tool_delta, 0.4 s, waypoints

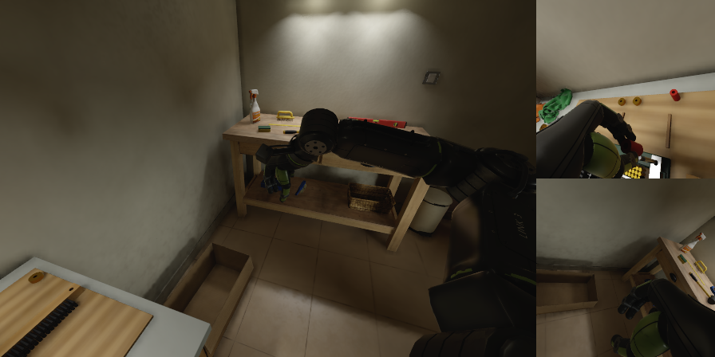R 26 325 438, 0 100 -1, -50 1 87, 30, tips 15 24 124, 24 69 125, 6 69 125, -10 40 66, -21 39 59. L -651 431 17, 0 100 0, 93 -1 37, 11, tips 15 -31 124, 23 -57 125, 7 -57 125, -10 -41 57, -21 -41 52. Base. Camera 587, 0 54 84, 100 0 0

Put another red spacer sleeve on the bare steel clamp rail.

R500500500500500500501t501500500i500500500m500500500r500500500l500500500 L493510500499499493489t501486496i499507497m500507497r500498499l500499500 B500500500
